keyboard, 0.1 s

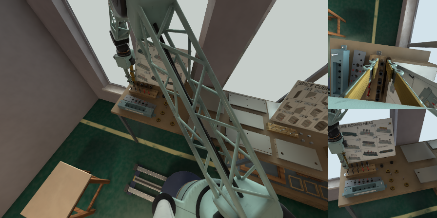R -261 684 727, 0 100 0, 33 1 94, 32. Base. Camera 781, 0 84 55, 100 0 0

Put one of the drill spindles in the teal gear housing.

> f4
